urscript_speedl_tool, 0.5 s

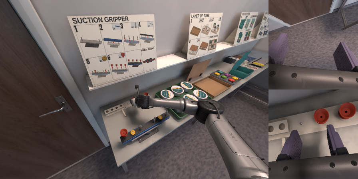R 3 544 478, -32 69 65, 90 0 44, 52. L -472 266 -147, -21 79 58, 97 22 6, 94. Base. Head -24 42. Camera 636, 0 67 75, 100 0 0

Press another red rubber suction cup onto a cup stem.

speedl(in_tool([0.014, 0.036, 0.050, -0.03, -0.01, 0.03]), a=5) # right
rq_move(113) # right
speedl(in_tool([0.000, 0.000, 0.000, 0.00, 0.00, 0.00]), a=5) # left
rq_move(0) # left
set_base([0.000, 0.000, 0.000])
set_head([0.00, 0.00])
